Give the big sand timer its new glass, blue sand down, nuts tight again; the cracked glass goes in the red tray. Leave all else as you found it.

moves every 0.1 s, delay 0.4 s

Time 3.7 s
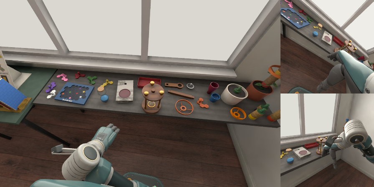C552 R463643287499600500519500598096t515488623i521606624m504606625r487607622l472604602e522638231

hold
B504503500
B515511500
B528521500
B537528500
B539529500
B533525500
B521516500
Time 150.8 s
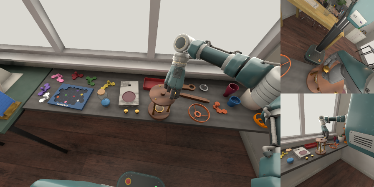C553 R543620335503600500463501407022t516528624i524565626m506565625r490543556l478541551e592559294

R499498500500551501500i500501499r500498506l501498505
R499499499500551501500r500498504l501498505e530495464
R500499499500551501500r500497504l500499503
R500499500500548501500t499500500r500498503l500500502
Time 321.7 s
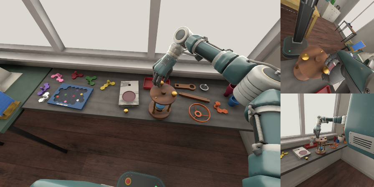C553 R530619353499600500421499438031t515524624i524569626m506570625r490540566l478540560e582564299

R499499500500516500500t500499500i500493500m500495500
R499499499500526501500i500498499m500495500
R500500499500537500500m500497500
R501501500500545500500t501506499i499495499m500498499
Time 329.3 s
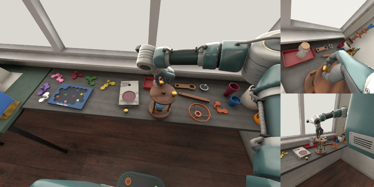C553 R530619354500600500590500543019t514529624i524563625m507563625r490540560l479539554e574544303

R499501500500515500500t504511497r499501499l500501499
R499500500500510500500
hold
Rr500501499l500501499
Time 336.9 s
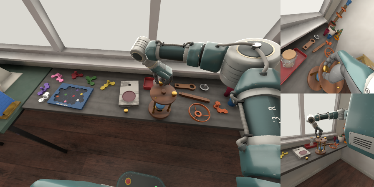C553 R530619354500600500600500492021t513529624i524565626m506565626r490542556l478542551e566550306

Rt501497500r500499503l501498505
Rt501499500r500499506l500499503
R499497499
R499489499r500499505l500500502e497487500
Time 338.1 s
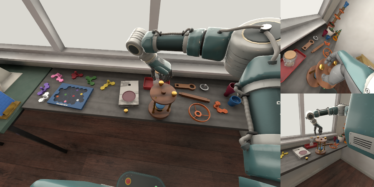C553 R523611352500600500600500492034t514523624i524572626m507572626r490540566l479539558e561539307

R457527484500496500500
R459529484500496500500
R460531485500496500500e471552497
R464535486500496500500e474560493
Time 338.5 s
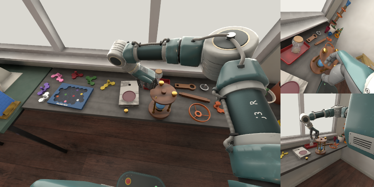C553 R505621345500600500600500498034t514523624i524572626m507572626r490540566l479539559e549550310

R471541488500497500500e474548490
R478543492501497500500e478543487
R485542494e482540486
R493533496500499501500e489529489
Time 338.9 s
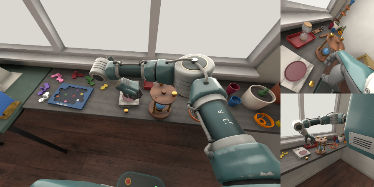C553 R488635339501600500600499504034t514523624i524572626m507572626r490540566l479539559e536569309

R498523498e495519492
R500511499e498510496
R500503499
hold
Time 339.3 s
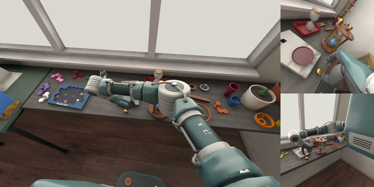C553 R481652336500600500600500507034t514523624i524572626m507572626r490540566l479539559e528585303

hold
hold
hold
R501499499
hold
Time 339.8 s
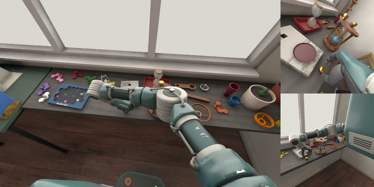C553 R480655336500600500600500507034t514523624i524572626m507572626r490540566l479539559e527588302

R501499499
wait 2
R500501499
R501508500
R501515500e497512494
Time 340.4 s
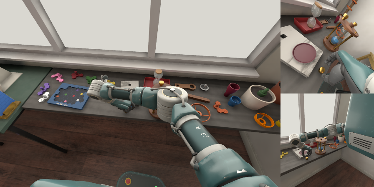C553 R481654336500600500600500507034t514523624i524572626m507572626r490540566l479539559e528587302

R501517500e496514493
R500514499e496511494
R500508499
hold
hold
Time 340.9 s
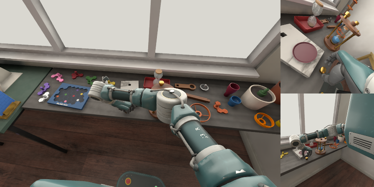C553 R481659336500600500600500507034t514523624i524572626m507572626r490540566l479539559e527591300

hold
Rt501505500i500494500m500494500
hold
Rt501505500i500494500m500494500
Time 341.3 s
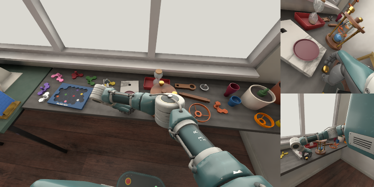C553 R481662336500600500600500507034t514523624i524572626m507572626r490540566l479539559e526593300

Rt500504500i500494500m500494500
Rt500504500i500494500m500494500
Rt500499500m500498500
Rt500505499i499498499m500498499r500500499
Rt501511497i499497498m500497497r500500497l500500498
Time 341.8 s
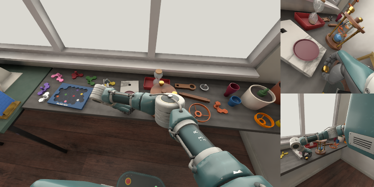C553 R481662336500600500600500507023t515528624i524565626m507565626r490540566l479539559e526593300

Rt502514496i499496498m499495497l501500497
Rr500500497
R500495499i499493498m500494498r500500497l501501498
R500487499t501511497r500500497l501500498
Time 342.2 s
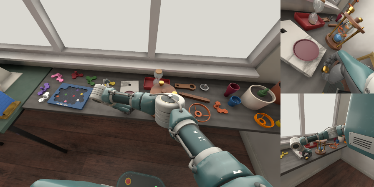C553 R481662337500600500600500507020t515528625i524563626m507563626r490540565l478539559e526593300

R500476499500492499500m500494498r500500497l500500498
R501467499500477499500
R503466499500466500500t500511497r500501497l500500498
R505470498500461500500e536480511
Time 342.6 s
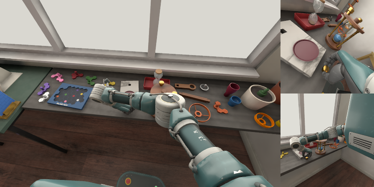C553 R481661336500600500600500507019t516529624i524563625m506563625r490540562l479540556e527593300

R506474498500459500500r500501498l500501498e538485507
R507477499500459500500e539484505
R507479499500459500500r500501499l500501499
R507481498500459499500
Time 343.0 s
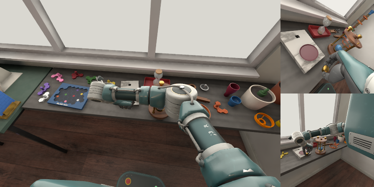C553 R482646336500600500587500550019t515529624i524563625m506563625r490541558l479540553e539584305

R508482498500459500500
R509483498500459500500r499501499l500501499
R510484499500459500500
R510485499500459500500
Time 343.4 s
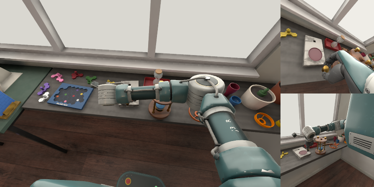C553 R485638336500600500548500588019t515529624i524563625m506563625r490541557l478541552e552578306

R511486498500458500500e542478484
R511486499500458500500e539475483
R511487499500460500500e532475484
R511489499500463500500e523476487
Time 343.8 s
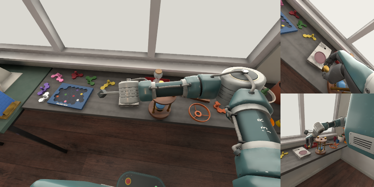C553 R489630336500600500480500598019t515529624i524563625m506563625r490542556l478542551e576566302

R511490499499465500500
R510490501500467500500
R510491501500469500500
R511492499500468500500e507517495
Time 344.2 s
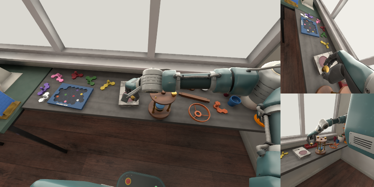C553 R494625335501600500428500569019t515529624i524563625m506563625r490542556l478542551e589556296

R511492498500465500500e504528497
R513492497500463500500
R514490497500461500500
R516489497500459500500
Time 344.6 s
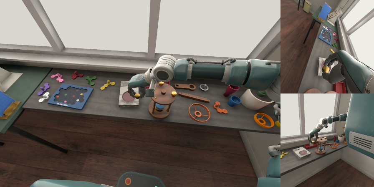C553 R500621335500600500404500528019t515529624i524563625m506563625r490542556l478542551e593554293

R518489497500458499500e484503511
R519489497500458499500e482497512
R523488496500458499500e483495511
R525490496500461499500e485488510
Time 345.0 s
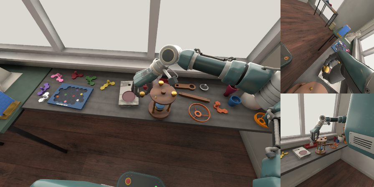C553 R507617334500600500404500471019t515529624i524563625m506563625r490542556l478542551e591562294

R522495497501470499500e490490507
R516499498501481499500e494496504
R508501498500491498500e496498503
hold
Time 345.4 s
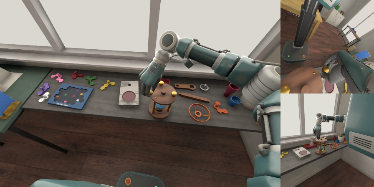C553 R517613333499600499438499421019t515529624i524563625m506563625r490542556l478542551e585559298

hold
hold
hold
hold
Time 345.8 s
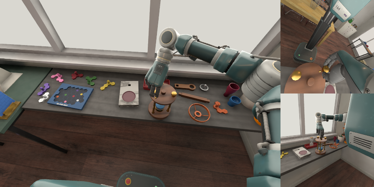C553 R521612333500600499453499412019t515529624i524563625m506563625r490542556l478542551e584557299

R498501499
hold
hold
hold
R499500499
